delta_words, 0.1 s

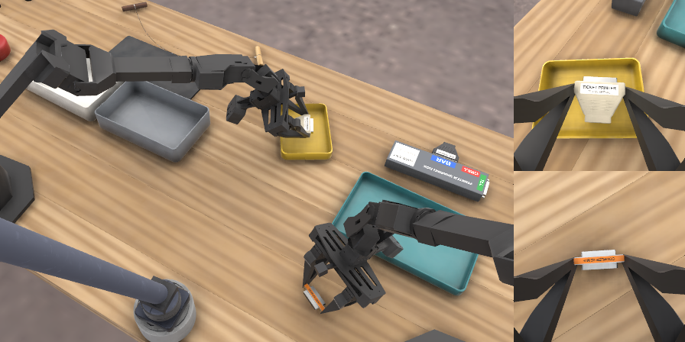R 109 810 343, -40 88 -23, -51 0 86, 53. L 103 788 721, 61 79 3, -5 8 -100, 54. Camera 838, 0 80 60, 100 0 0

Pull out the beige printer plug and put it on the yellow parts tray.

R down 7 near 1 tipaway 0 close 10 L right 2 down 11 tipaway 0 close 10
